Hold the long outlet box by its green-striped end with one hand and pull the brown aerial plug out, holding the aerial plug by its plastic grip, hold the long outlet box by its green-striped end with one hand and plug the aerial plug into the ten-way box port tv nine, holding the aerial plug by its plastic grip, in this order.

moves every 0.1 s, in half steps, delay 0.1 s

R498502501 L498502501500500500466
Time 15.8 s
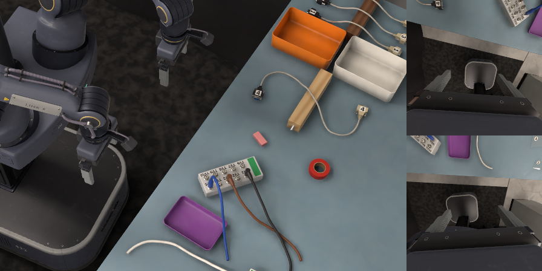C559 R455857445500600500461500408110e381772449 L496862521500600500461500408110e452773578

L507504495500508500500
L518508486501520497500
L528512478501530497500
L532516474501536497500
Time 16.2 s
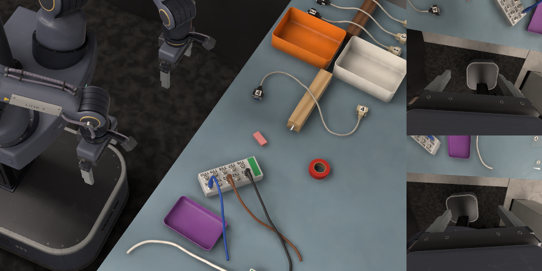C559 R455857445500600500461500408110e381772449 L499863519501600501452501412110e454774576

L534516473501540497500
L534514473501540497500
L536514472501540497500
L535516470499538498500
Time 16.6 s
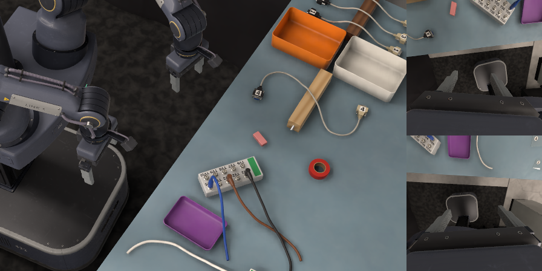C559 R455857445500600500461500408110e381772449 L507866513502600501429502429076e461777570

L533516471499538498500
L534514473500538496500
L534514473500540496500
L536514472501540497500
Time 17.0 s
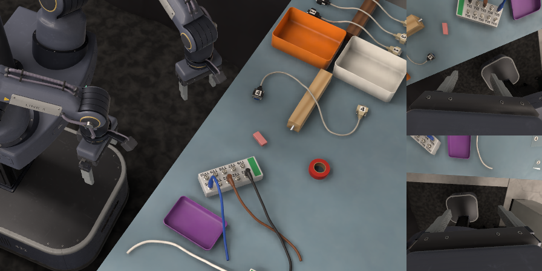C559 R455857445500600500461500408110e381772449 L514869507504600501412504452076e467782565

L536516472501538497500
L533516471501538497500
L533514471500540496500
L535514470500540496500
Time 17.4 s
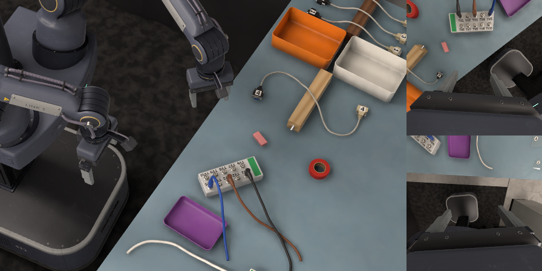C559 R455857445500600500461500408110e381772449 L522872500505600500402505480076e474787560

L534514473501538497500
L534516473499538498500
L534518473499540498500
L534518473500538496500
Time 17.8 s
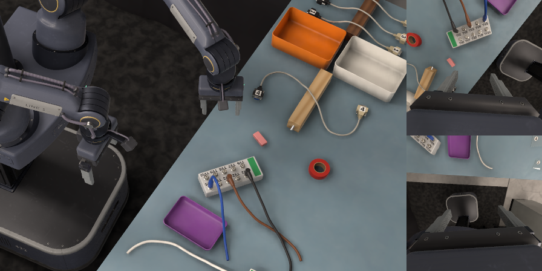C559 R455857445500600500461500408110e381772449 L530875494507600499401507509076e479794555

L532518472500538496500
L532518474501538497500
L532520474501540497500
L532522472501540497500
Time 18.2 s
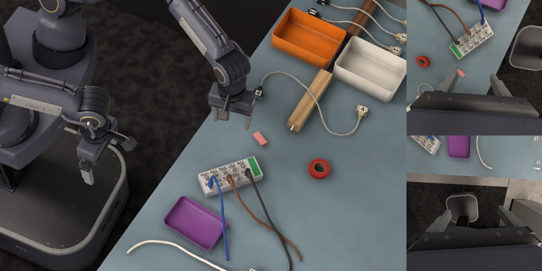C559 R455857445500600500461500408110e381772449 L537879488508600497407508537076e484802550

L532524474500540496500
L530526474500538496500
L530526474501538497500
L529528475501540497500
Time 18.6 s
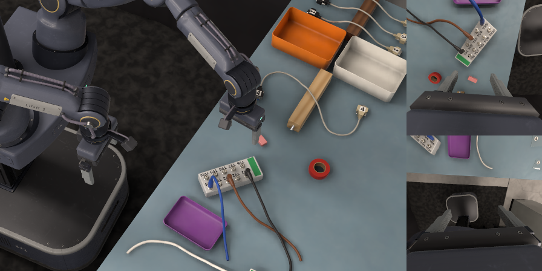C559 R455857445500600500461500408110e381772449 L544884482509600496422510562076e488811544

L526532478499540498500
L524534479498538496500
L521538483500538496500
L517540484501538497500
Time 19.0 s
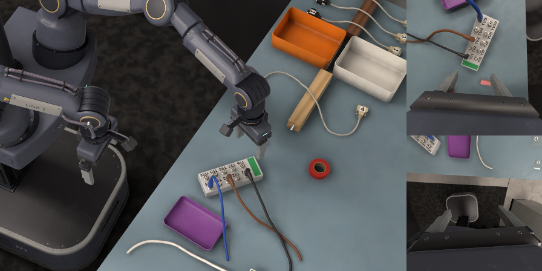C559 R455857445500600500461500408110e381772449 L549891477509599493443511582076e490822538

L511538491501534497500
L507532495501528497500
L504520498499518498500
L500510500
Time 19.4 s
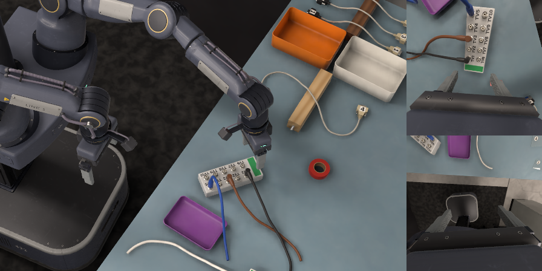C559 R455857445500600500461500408110e381772449 L552898475508599492464510593076e491831534

hold
L498500501
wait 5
L496500502
hold
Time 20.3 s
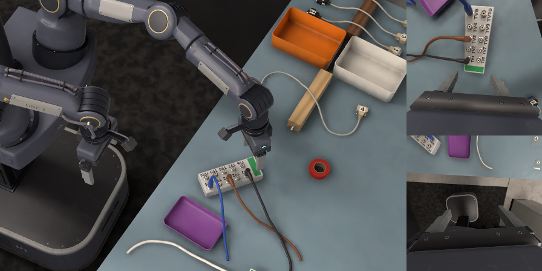C559 R455857445500600500461500408110e381772449 L552899475508599492465511593076e492831535

hold
R501502502500500500460 L499504503
R514506507498502496460 L501516502
R531510511496504495460 L503530501502498499500
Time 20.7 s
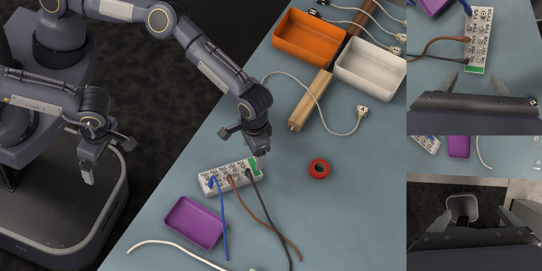C559 R455857445500600500461500408110e381772449 L552899475508599492465511593076e492831535

R546514518494508492500 L504546498
R558518519494510490460 L503554497
R570522523493510488460 L504554498499500498500
R583524528490512487460 L504548498
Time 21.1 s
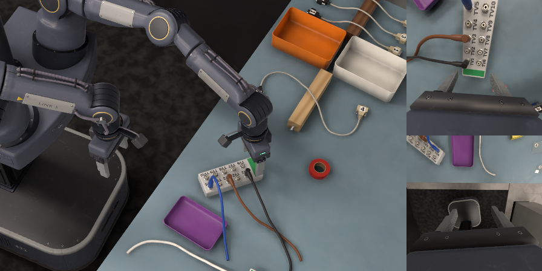C559 R464860448505600496457499410073e388773448 L552907475508599493464510593076e492837533

R588526530489514485460 L500536500
R593530531489514483468 L499524503500500500500
R596532532489514483500 L493514509500498506500
R593532531490514482500 L491506515500494511500
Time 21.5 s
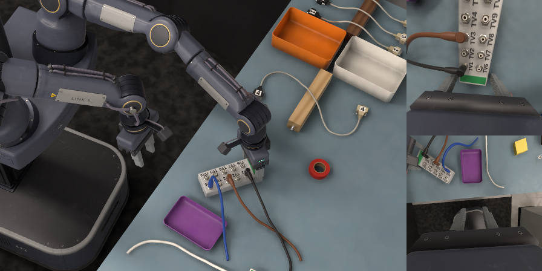C559 R483866454514598488448497415031e404776449 L553915475509599492464510593076e492842532

R592536529490514482500 L484504520498488516500
R590540528489514483500 L480504524496484521500
R590542528489514483500 L476502525495480524500
R586546525489514483500 L475500523494480526500
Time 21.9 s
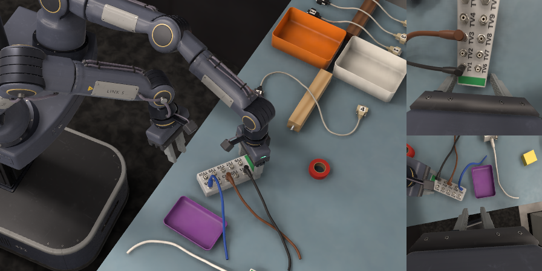C559 R503873460523595479439497421028e422782456 L550916478498600491456507590076e494843534

R583552522489514483500 L475500523492480527500
R580556521489514483500 L476502521490482528500
R568556517491512484500 L479502517492484523500
R555556512493510488500 L481502512492488516500
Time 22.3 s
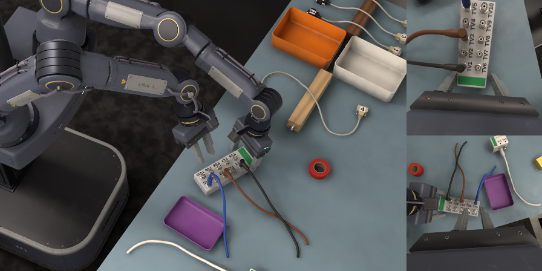C559 R521884465531590468431498428028e438791467 L546916483481597484443502582076e496845539

R542550506495506493500 L487500505496494510500
R530544505 L493500503498496505500
R518534501
R509524501
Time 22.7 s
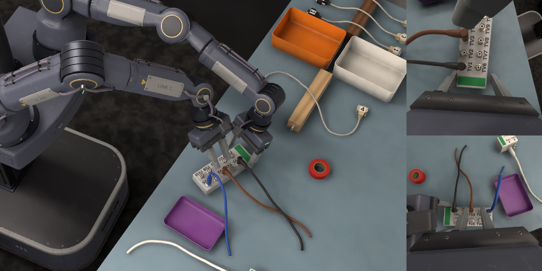C559 R531894467534587464427499431028e447800473 L543916484474594479438500578076e498845543

R504514500e507510495
Re501504493
R498500501
hold
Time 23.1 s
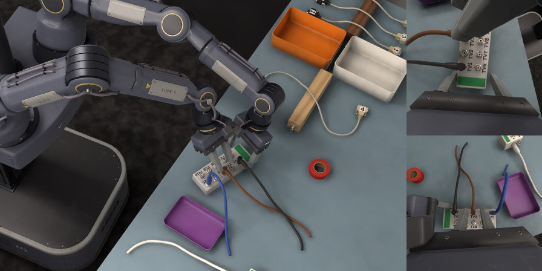C559 R533897467534587464427500431028e449803473 L543916484474594479437500578076e498845543

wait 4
R496502500
hold
hold
hold
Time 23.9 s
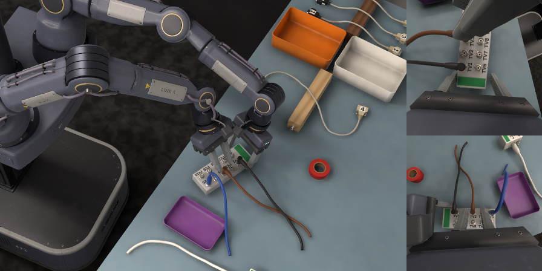C559 R532898467534587464427500431028e449803473 L543916484474594479437500578076e498845543

R501512502499500498500 L499502498498500501500
R502524504 L500500494
R502532504 L497500493499502503500
R501530502 L495500493
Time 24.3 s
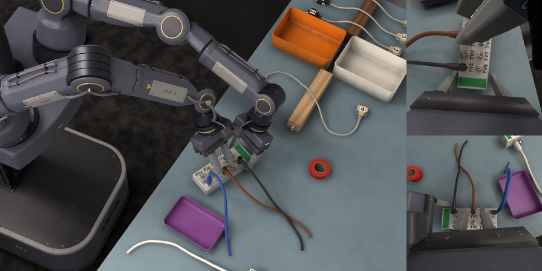C559 R533901467535586463427500431028e450804474 L544916483473594478438500578076e497846542

R500528500 L494502496
R500524500 L495500498498500501500
R498518501 L495500498
R498514501
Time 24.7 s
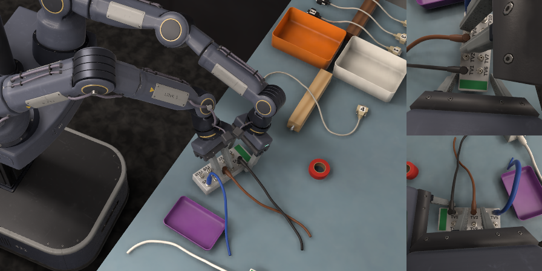C559 R533906467535586463427500431028e452807475 L543916482472593478438500579076e497847541

hold
hold
hold
R498500501502500499472 L498500501500500500460
L498500501500500500460
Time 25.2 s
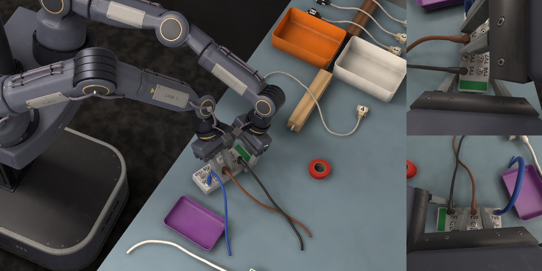C559 R533907467535586463427500431028e453808475 L543916482472593478438500579076e497847541

L497502499500500500460
hold
R497502499 L498500501500500500460
L498500501500500500490
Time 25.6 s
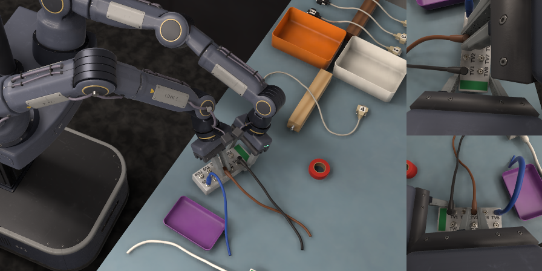C559 R533907467535587464427501431013e453808475 L543916482472593477438500579065e497848541

L498504501502500499490
R498502501 L499510503503500497490
L499518503
L499526503505500496500
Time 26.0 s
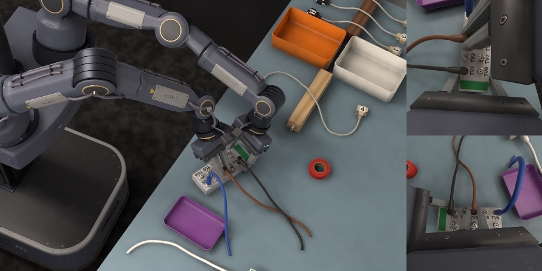C559 R533907467535587464427501431013e453808475 L543916482472593478438500579065e497847541

L499530503
hold
L499530503
L499528503501500497500
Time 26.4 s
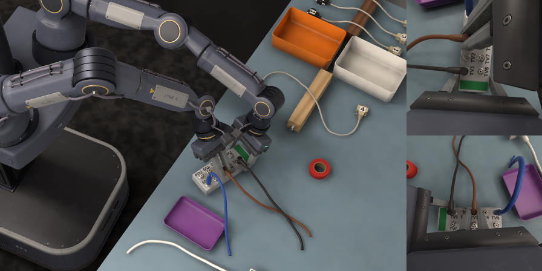C559 R533907467535586464428501431013e453808475 L543917482473594479438500579064e497848540

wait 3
R498498501
R498494501 L499528503503500497500
R498488501
R498482501
R498478501
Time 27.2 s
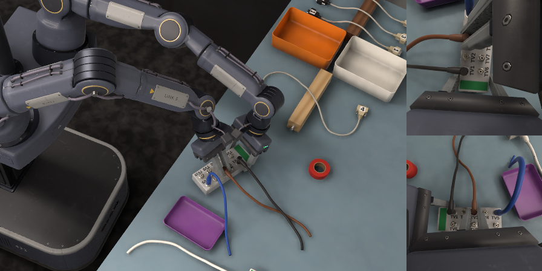C559 R533907467535587464428501431013e453808475 L543917482473594479438500579065e497847540

R498476501
R498482501
R500490500
hold
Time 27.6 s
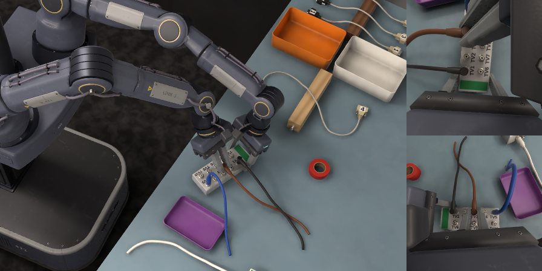C559 R533903467535587464428501431013e451806474 L543917482474594479438500579064e497848540

R500498500
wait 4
R500502500
R503502501
hold
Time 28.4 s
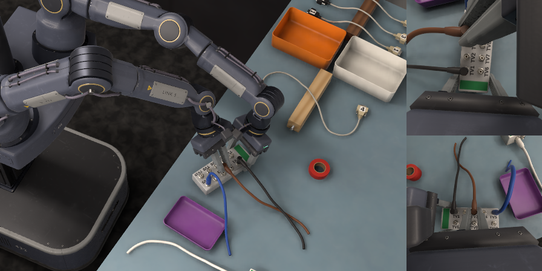C559 R533902467535587464428501431013e451805474 L543917482474594479438500579064e497847540

hold
hold
R486502502
R474502504
R464502506
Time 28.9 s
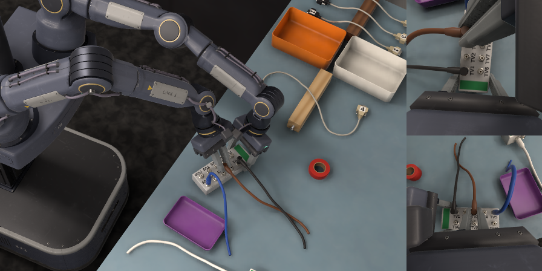C559 R532902468535587464427501431013e451805475 L543917482474594479438500579064e497847540

R460502508
R466506506
R476510504
R488512503
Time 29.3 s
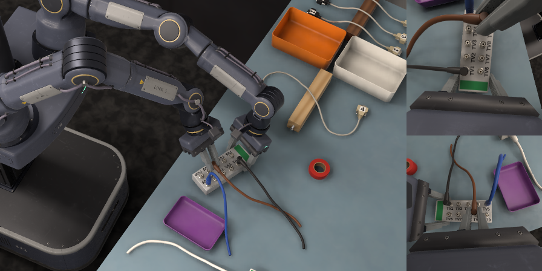C559 R525903469535586464428501431013e448800476 L543917482474594479438500579064e497847540

R496510502
hold
R500504500
hold
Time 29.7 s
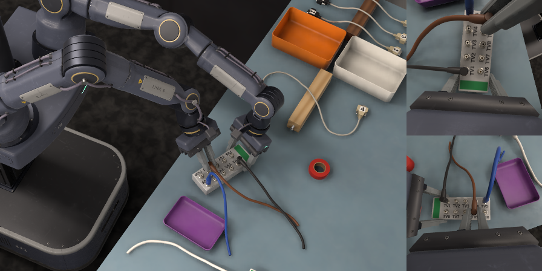C559 R523904469535587464428501431013e448800477 L543917482474594479438500579064e497847540

hold
hold
hold
R500502500
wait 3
R497504499
hold
R500506500
R501506502e503504497
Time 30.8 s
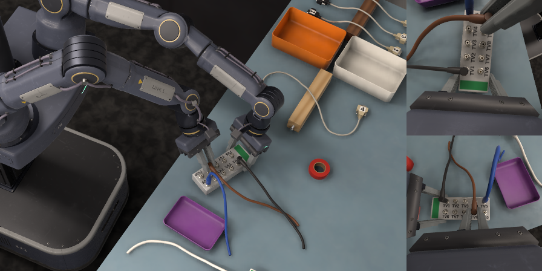C559 R523905469535587464427501431013e448800477 L543917482474594479438500579064e497847540

R500510500e503504497
R500516500e504506500
R500522500e508510503
R500526500e509514505
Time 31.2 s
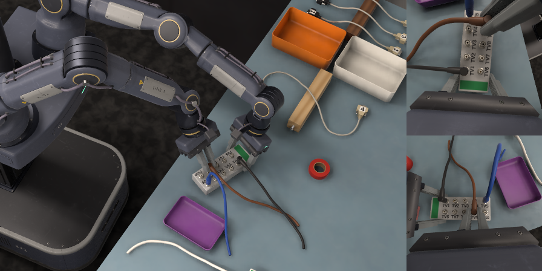C559 R523906469535586464427501431013e448801477 L543917482474594479438500579064e497848540

R500528500500500500500e510514502 L499526503
R500524500 L499522503
L499518503
R499514498 L499512503
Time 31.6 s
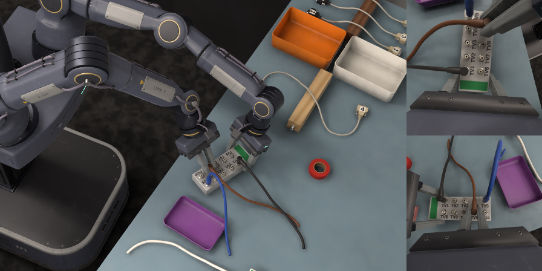C559 R523907469536586463427500431013e449802478 L543917482474594479438500579064e497848540

R499508498 L499508503
R499504498
R500500500
hold
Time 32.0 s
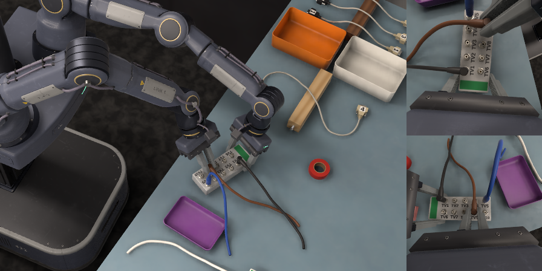C559 R523907469535586464427500431013e449802477 L543917482474594479438500579064e497847540

hold
hold
R500498500500500500516 L499508503501500497519
hold
hold
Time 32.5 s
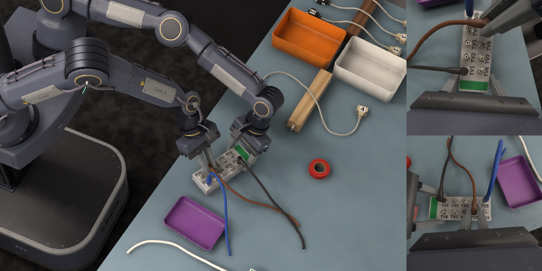C559 R523907469535587464427500431013e449802477 L543917482474594479438500578066e497846541

R498500501
hold
hold
R498492501 L501490502500500500500
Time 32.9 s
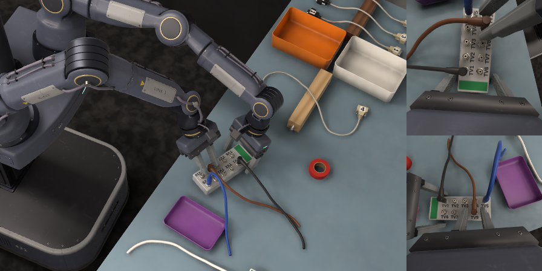C559 R523907469535586464427500431029e449802477 L543918482475595480438500579083e497846541

R496474502 L502470504497500503500
R496452502 L505446507495500504500
R496440500 L505432513497500503500
R492430501 L504422516499500503500
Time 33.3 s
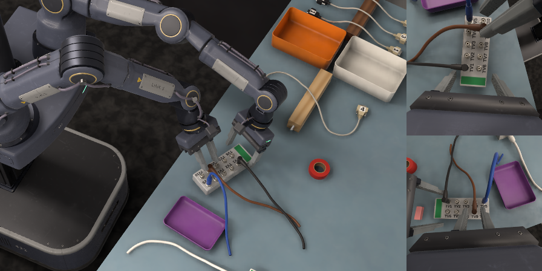C559 R523899469535586464428500431029e446798476 L544910484473594478438500578083e497844542

R486430504 L499420518
R482438508 L494430518
R482448508 L495440515
R485466506 L496462510
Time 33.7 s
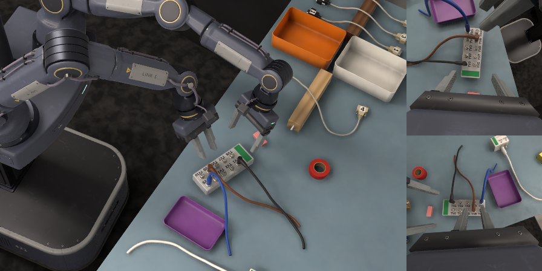C559 R520885470535586464428501431029e439791474 L544893487472593478438500578083e497835545

L498482505
hold
hold
hold
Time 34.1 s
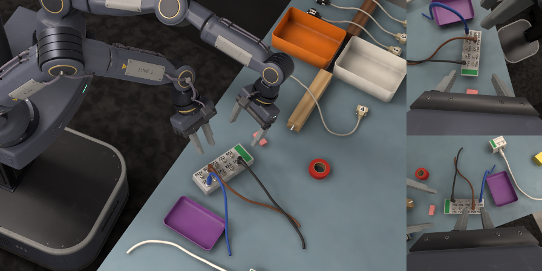C559 R519882471535587464427500431029e436788473 L544890488472593478438500578083e497832546

hold
R498500501
hold
hold
